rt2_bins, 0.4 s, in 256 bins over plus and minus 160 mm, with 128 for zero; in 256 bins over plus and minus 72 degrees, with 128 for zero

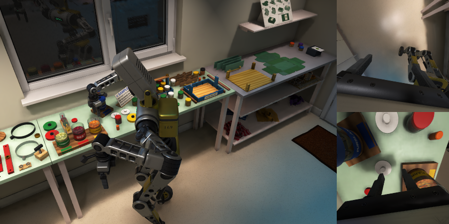R 439 -342 102, 0 1 -100, -67 74 0, 48. L 221 413 335, 0 0 -100, 0 -100 0, 110. Base. Camera -12 1185 1307, -4 -78 -62, -100 4 1

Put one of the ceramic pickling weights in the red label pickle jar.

0 151 111 98 128 128 118 143 128 128 128 128 128 128 0 128 128 128
